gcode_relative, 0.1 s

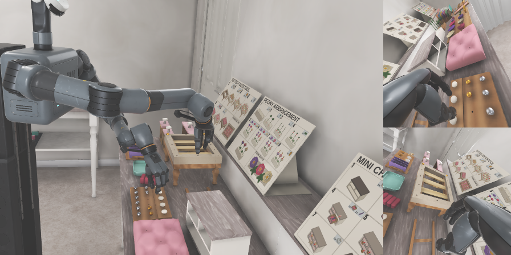R 649 39 254, 0 0 -100, 23 97 0, 42, tips 17 17 124, 26 76 124, 6 76 125, -13 40 66. L 492 -34 95, 6 7 -100, -73 68 0, 12, tips 17 -26 124, 25 -66 125, 6 -44 75, -13 -40 67. Base. Camera 677 -1238 759, -5 95 -32, 99 8 8

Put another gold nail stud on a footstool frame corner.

T1 G91 G1 X0.0 Y0.0 Z0.0 A0.0 B0.0 C0.0 S42.0
T2 G91 G1 X-2.5 Y-8.9 Z-9.3 A0.2 B0.1 C-0.4 S12.8
